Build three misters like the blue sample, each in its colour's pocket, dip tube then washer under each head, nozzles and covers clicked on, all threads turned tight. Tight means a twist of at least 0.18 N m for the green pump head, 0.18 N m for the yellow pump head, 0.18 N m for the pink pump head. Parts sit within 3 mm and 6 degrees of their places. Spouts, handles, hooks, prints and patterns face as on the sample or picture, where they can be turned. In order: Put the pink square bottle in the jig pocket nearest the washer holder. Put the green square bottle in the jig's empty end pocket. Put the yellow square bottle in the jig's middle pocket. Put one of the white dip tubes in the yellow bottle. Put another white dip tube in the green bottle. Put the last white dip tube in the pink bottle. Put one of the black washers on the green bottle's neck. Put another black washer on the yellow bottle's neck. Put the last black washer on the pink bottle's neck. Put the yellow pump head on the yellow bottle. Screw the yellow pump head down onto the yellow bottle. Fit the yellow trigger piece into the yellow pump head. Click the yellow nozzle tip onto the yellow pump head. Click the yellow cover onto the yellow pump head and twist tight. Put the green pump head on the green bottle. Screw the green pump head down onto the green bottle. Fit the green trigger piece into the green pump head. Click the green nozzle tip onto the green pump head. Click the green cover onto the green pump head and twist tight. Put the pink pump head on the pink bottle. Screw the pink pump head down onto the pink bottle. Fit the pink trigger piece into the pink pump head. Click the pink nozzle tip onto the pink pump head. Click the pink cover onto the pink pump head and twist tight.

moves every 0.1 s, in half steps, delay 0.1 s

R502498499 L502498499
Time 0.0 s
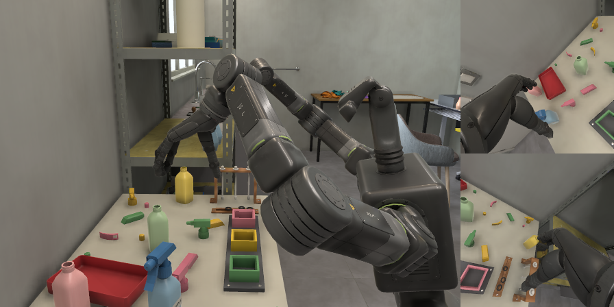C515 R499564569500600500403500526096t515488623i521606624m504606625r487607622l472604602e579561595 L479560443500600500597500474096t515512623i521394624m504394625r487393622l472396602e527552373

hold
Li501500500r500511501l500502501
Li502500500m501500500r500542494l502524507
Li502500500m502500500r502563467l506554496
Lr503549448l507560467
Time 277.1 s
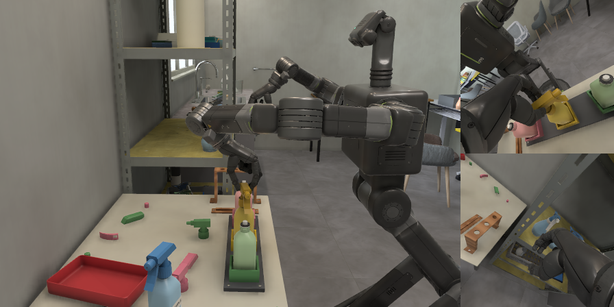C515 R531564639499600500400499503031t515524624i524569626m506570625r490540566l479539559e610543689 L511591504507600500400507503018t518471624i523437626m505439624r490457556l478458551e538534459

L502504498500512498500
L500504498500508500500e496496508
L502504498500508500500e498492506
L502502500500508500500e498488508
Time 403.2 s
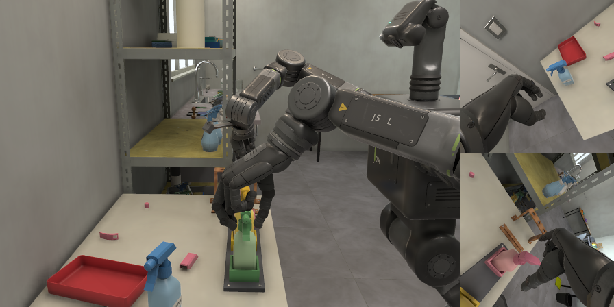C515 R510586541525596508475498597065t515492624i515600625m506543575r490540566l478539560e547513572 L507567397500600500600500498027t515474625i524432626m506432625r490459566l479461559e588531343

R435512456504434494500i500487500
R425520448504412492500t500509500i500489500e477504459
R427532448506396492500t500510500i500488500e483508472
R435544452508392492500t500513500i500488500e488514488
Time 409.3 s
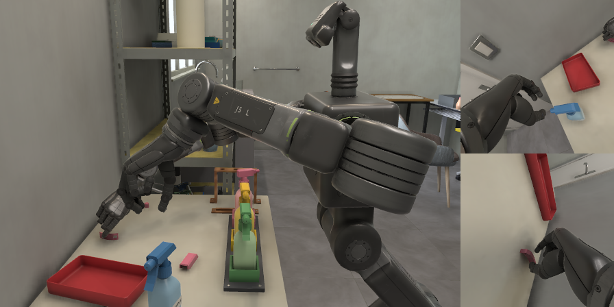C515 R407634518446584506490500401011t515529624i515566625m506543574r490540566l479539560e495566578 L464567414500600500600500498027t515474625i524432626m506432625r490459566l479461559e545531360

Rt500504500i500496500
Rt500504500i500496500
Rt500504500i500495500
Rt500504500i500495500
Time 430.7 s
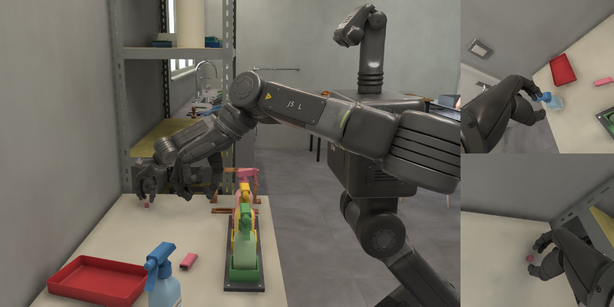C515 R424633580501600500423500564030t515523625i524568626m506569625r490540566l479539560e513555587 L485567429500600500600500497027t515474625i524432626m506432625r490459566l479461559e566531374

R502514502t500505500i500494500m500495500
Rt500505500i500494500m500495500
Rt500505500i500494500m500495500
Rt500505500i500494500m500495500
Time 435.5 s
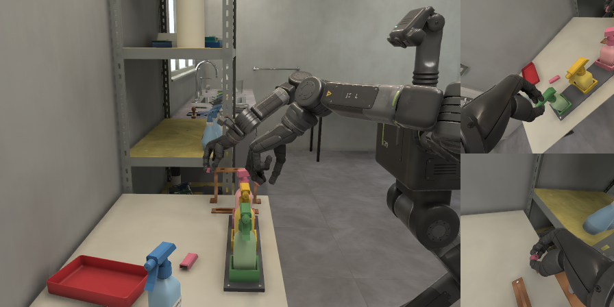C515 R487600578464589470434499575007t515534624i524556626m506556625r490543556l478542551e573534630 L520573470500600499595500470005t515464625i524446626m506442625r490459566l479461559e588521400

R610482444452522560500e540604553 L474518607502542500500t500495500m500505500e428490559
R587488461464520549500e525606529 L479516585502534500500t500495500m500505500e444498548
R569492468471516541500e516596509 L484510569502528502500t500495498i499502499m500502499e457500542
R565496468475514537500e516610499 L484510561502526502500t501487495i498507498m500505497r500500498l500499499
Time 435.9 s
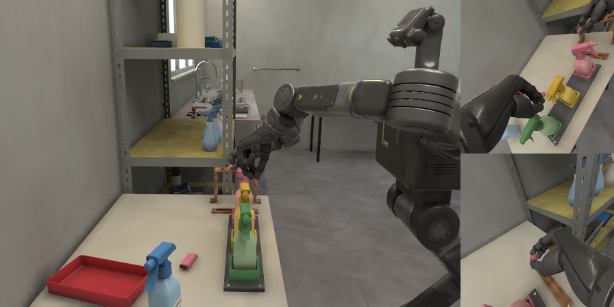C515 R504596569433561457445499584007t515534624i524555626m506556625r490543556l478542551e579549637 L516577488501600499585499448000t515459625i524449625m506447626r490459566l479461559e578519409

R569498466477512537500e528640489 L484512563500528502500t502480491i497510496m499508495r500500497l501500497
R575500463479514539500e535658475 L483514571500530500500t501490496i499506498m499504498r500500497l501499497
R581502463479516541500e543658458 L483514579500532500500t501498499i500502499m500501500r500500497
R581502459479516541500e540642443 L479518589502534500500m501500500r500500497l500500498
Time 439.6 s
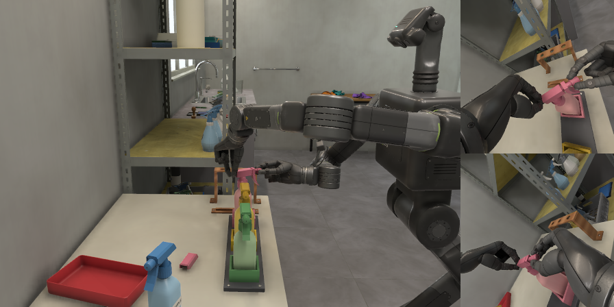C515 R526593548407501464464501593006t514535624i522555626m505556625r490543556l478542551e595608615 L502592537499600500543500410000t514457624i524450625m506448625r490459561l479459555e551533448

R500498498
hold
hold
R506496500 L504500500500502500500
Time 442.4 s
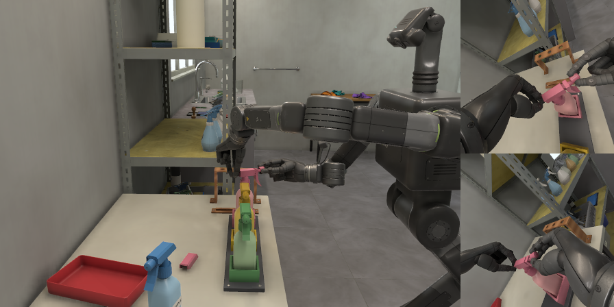C515 R528593548404508472472500596003t515538623i527558627m506555625r490543556l478542551e600614608 L504592537500600500541500409000t514457624i524449625m506447625r490459561l479459555e551534448

R504500498500506502500t501513495i495488495m500494497e505510482
R506502496500514502500t501512496i495488496m500495497e511520466
R508502492498516504500t501510497i495489496
R506500492498512504500m500496498e513518464
R504500496498508502500t500509497e511512478
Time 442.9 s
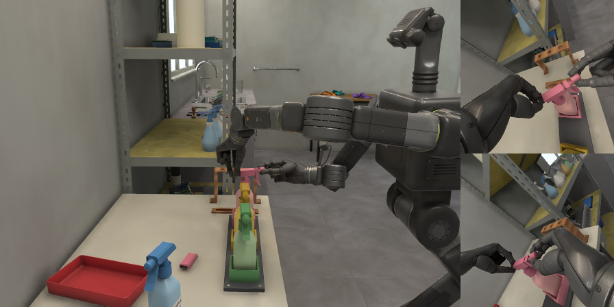C515 R529594548403507479479500598004t516538623i526559627m506555625r490543556l478542551e601617602 L504592537500600500541500409000t514457624i524449625m506447625r490459561l479459555e551534448

Rt499510497i497489496m500498499
hold
Rt499509497
Rt499509497
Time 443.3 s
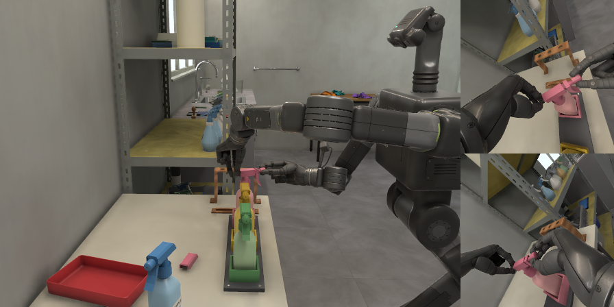C515 R529594548402506482482501598004t515537624i526558627m505555624r490543556l478542551e603619599 L504592537500600500541500409000t514457624i524449625m506447625r490459561l479459555e551534448

R502498498i496490497 L502496500
R500498496500498502500t499509497e510506496
R498498496e516510491
R496498496e516512487
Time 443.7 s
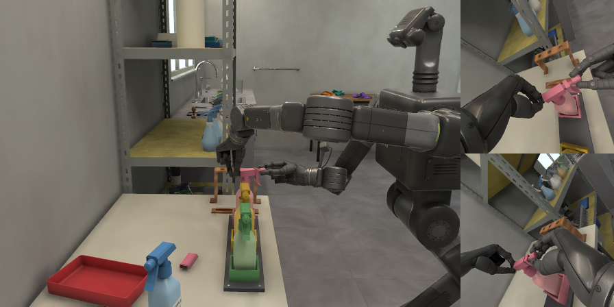C515 R529594547402505482482501598004t515537624i526559627m505555624r490543556l478542551e603619599 L504592537500600500541500409000t514457624i524449625m506447625r490459561l479459555e551534448

R494498496e511510486
R492496496e509508486
R494498496t499511496i497488496e508506488
R496498496t499512496i496488496m501496499
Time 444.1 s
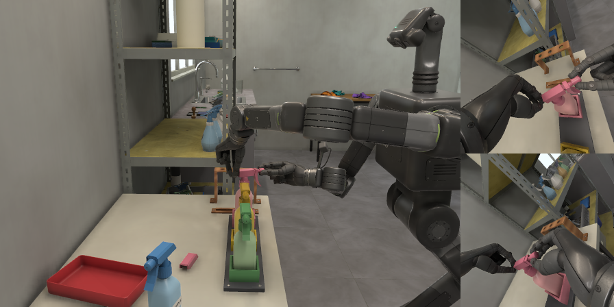C515 R527594547402505481481501598004t515538624i526559627m505555624r490543556l478542551e606621596 L504592537500600500542500409000t514457624i524449625m506447625r490459561l479459555e551534448

Rt499512495m501495498
Ri496488496
hold
hold
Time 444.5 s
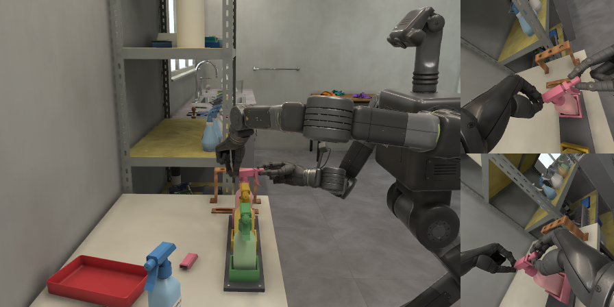C515 R527594547402505481481501598004t514539623i526559627m506556625r490543556l478542551e607622596 L504592537500600500542500409000t514457624i524449625m506447625r490459561l479459555e551534448

Re504502494
R498496496e510506488
R500496496t503512496i495487495m500493496e513508486
R500494496e513508486
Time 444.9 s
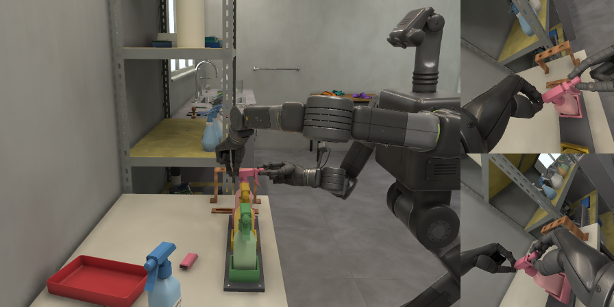C515 R527594546402505481481501598003t514539623i527558627m506556625r490543556l478542551e609623594 L504592537500600500542500409000t514457624i524449625m506447625r490459561l479459555e551534448

hold
R500494496m500494498
hold
hold
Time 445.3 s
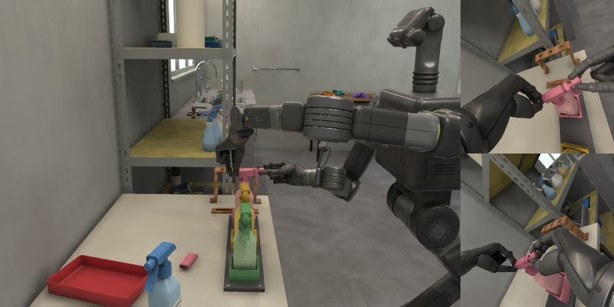C515 R527594546402505481481501598004t515538623i526559627m506555625r490543556l478542551e610623593 L504592537500600500542500409000t514457624i524449625m506447625r490459561l479459555e551534448

hold
hold
hold
R504496500500502500500t500512496i496487496m500496498 L504500502
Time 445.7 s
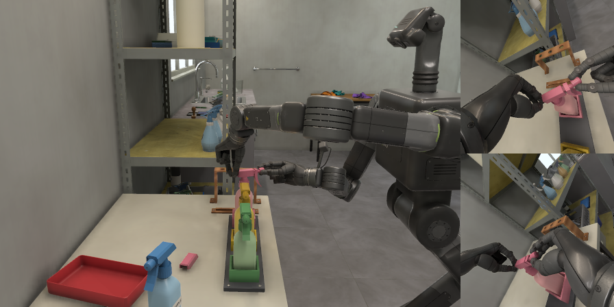C515 R527594546402505481481501598004t515538623i526559627m506555625r490543556l478542551e610623593 L504592537500600500542500409000t514457624i524449625m506447625r490459561l479459555e551534448

R508498500500506500500 L502500500
R508498498502514498500
R508498496504522496500t500510496i496488496m500497498 L500498498
R506496494504524494500t500508498i496490497m500498499
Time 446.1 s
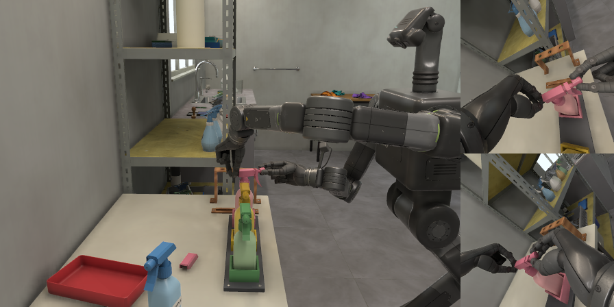C515 R528594546401506487487500599004t515538623i526558627m506555625r490543556l478542551e609624588 L504592537500600500541500409000t514457624i524449625m506447625r490459561l479459555e551534448

R504498494502522494500
hold
R502498500500506500500t500509497m501498499
hold
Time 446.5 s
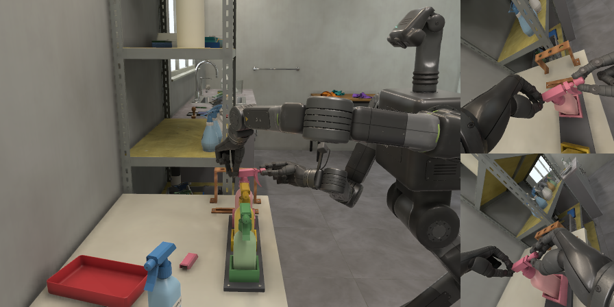C515 R529594545400510500500499600004t515537624i526559627m505555625r490543556l478542551e608624581 L503592537500600500541500409000t514457624i524449625m506447625r490459561l479459555e551534448

hold
hold
R500498498
R498496498
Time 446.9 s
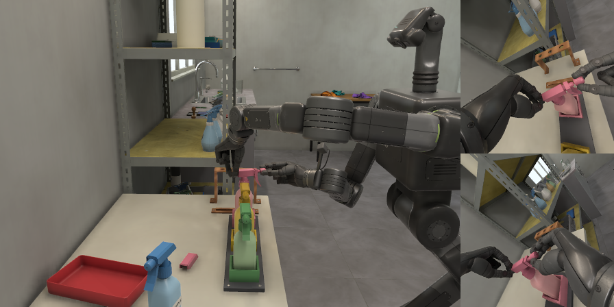C515 R529594546400510500500499600004t515538624i526559627m506555625r490543556l478542551e608624581 L503592537500600500541500409000t514457624i524449625m506447625r490459561l479459555e551534448

R496496498t499508497i497489496
R496498498
R498498498
R498496500
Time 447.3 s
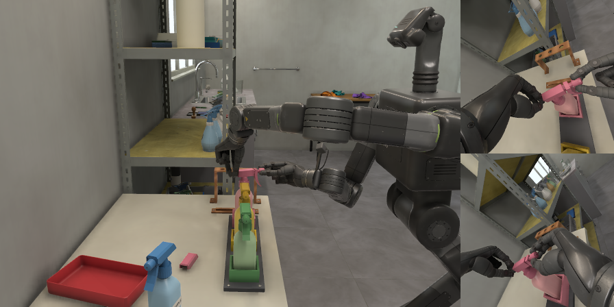C515 R528594545400509500500499600004t514537624i526558627m506555625r490543556l478542551e607624580 L503592537500600500541500409000t514457624i524449625m506447625r490459561l479459555e551534448

R500498500
R500500500
R498500498
R496498498
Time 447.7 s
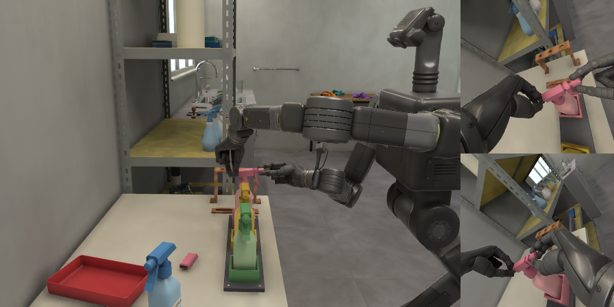C515 R527594545400509500500499600004t514537624i526558627m506555625r490543556l478542551e607624580 L503592537500600500541500409000t514457624i524449625m506447625r490459561l479459555e551534448

Rt499510497
Rt499511496m500497499
Rt499513495i496489496m500496498
Rt500513495i496488496
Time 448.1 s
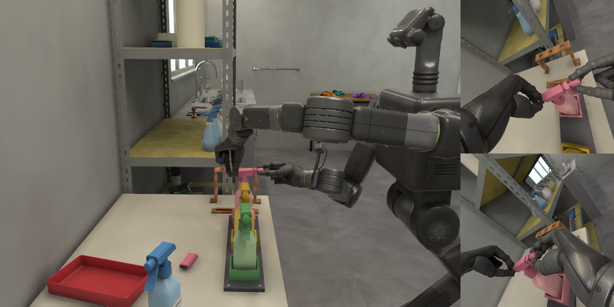C515 R527594545400509500500499600004t514538623i527558627m506555625r490543556l478542551e607624580 L503592537500600500541500409000t514457624i524449625m506447625r490459561l479459555e551534448

hold
R498498500500498500500
R496498500500494500500 L506498502
R496498500500490500500e495496520
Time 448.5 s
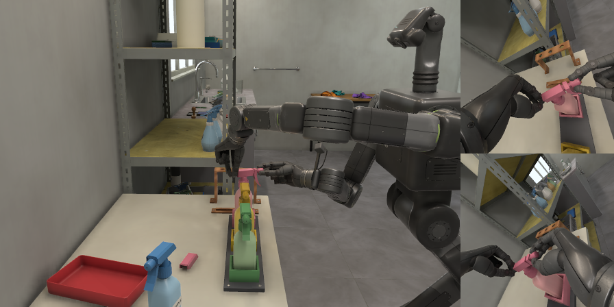C515 R526593545400509499499499600003t513539623i527558627m505556625r490543556l478542551e607624581 L503592537500600500541500409000t514457624i524449625m506447625r490459561l479459555e551534448

R494500500500488502500
R494498500500490502500 L508498504
R492500500500490500500t503511496i495487495m500493497
R494498500500492500500
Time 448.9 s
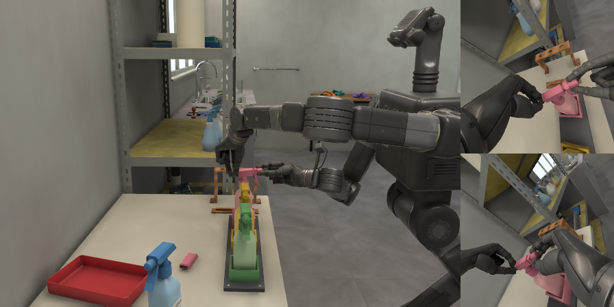C515 R526594545401509492492499600003t513539623i527558627m505556625r490543556l478542551e607624585 L503592537500600500542500409000t514457624i524449625m506447625r490459561l479459555e551534448

hold
L508500504
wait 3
Rt504518493i495485494m500491496
R494498496t504520492i495484494
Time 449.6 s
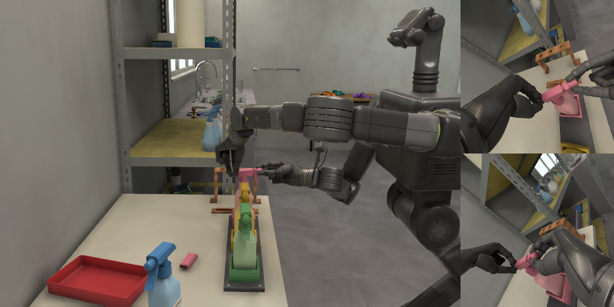C515 R525593545401509491491499600003t513538623i526558627m505555624r490543556l478542551e607624586 L503592537500600500542500409000t514457624i523450625m506447625r490459561l479459555e551534448

R492500496 L510500504
R490500496 L512500506
R488500496 L514500505t501497499
R486498495 L516500507
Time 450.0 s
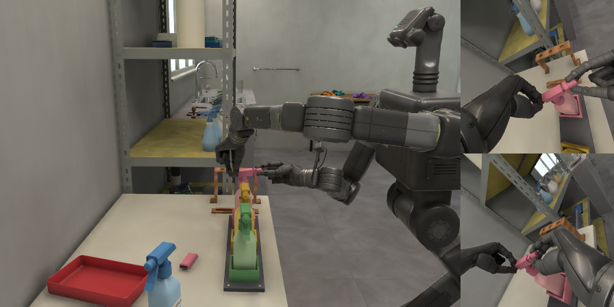C515 R525594545401509491491499600002t514540623i526558627m505555624r490543556l478542551e607623585 L504592537499600500542500409000t514457624i523450625m506447625r490459561l479459555e551533448

R484498495 L516500507
R484500493i494482493m500491495 L518500509t501497499
hold
Li501501500
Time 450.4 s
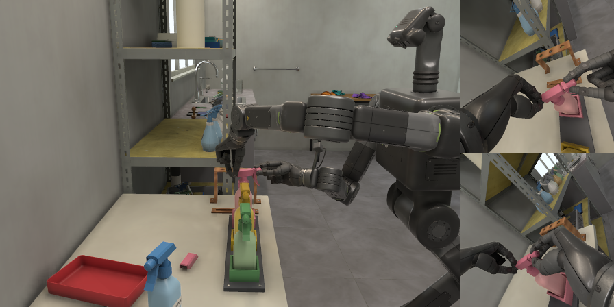C515 R524594544401509491491499600001t514540622i526559627m505555624r490543556l478542551e606623585 L504592537499600500542500409000t514457624i523450625m506447625r490459561l479459555e552533447

Lt501497499
R490498496
hold
R492498498 L514500507
R496498498 L512500506
R498498500 L508500506
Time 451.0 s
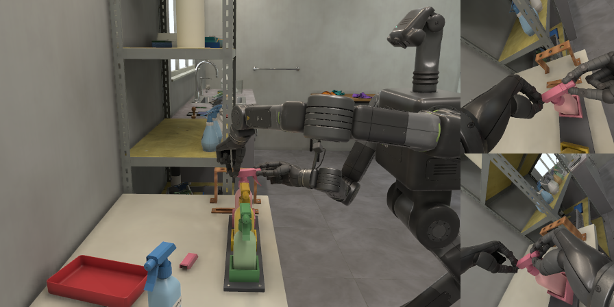C515 R524594544401509491491499600001t513541622i526559627m504555624r490543556l478542551e606623585 L504592537499600500542500409000t514457624i523450625m506447625r490459561l479459555e552533447

R502498502 L504500504
R504498502 L500500502
R506498502 L500500500
R506498502 L498500498
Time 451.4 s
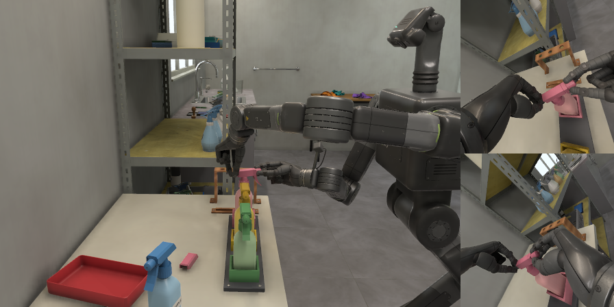C515 R525594544401509490490499600002t514540622i526559627m504555624r490543556l478542551e607624585 L503592537500600500541500409000t514457624i524450625m506447625r490459561l479459555e551534448

hold
hold
hold
Ri495483494m501491496
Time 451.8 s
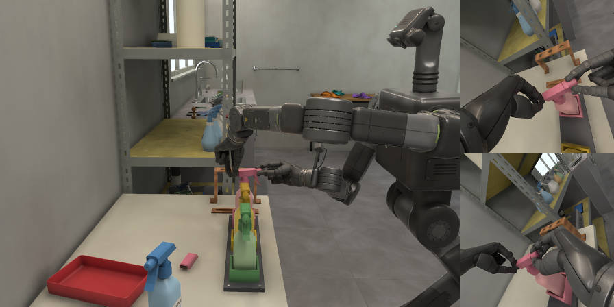C515 R525594545401509490490499600002t514540622i526559627m504555624r490543556l478542551e607624586 L503592537500600500541500409000t514457624i524450626m506447625r490459561l479459555e551534448

hold
R504498500 Li499502499
R504498502
hold
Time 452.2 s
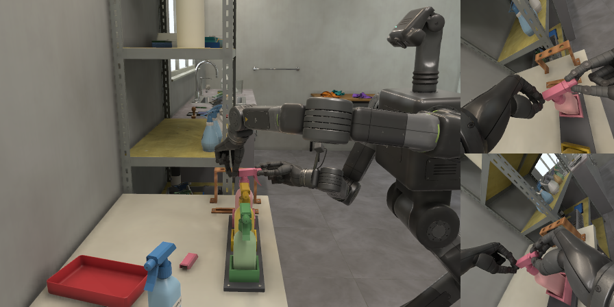C515 R525594545401509490490499600002t514540623i526560627m505555624r490543556l478542551e607624586 L503592537500600500541500409000t514457624i524450625m506447625r490459561l479459555e551534448

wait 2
Rt501509497i497491497m500495498
Rt499500500i500499500m500499500
Rt500499500i500501500m500501500
Rt500499500i499502500m500502500
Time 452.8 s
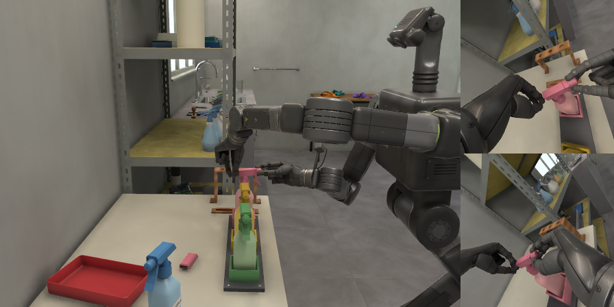C515 R525594545401509490490499600004t514539623i527561628m505555625r490543556l478542551e607624586 L503592537500600500541500409000t514457624i524450625m506447625r490459561l479459555e551534448

Rt500498499i499502499m500502499
Rt500497500i499502500m500502500
Rt500490501i499508498m501509500r500499504l500499503
Rt501490502i499508498m501512500
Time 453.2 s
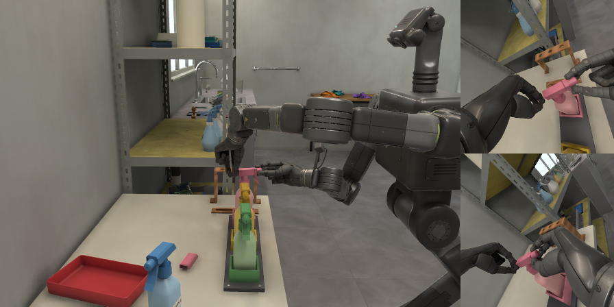C515 R525594545401509490490499600009t514537622i527564627m505558625r490543556l478542551e607624586 L503592537500600500541500409000t514457624i524450625m506447625r490459561l479459555e551534448

Ri498506497m502512500r500497504l501498506
Rt501496501i496501498m502509500r500499505
Ri495497498r500499505l500500503
Ri496494499m502504501r500500504l500500502
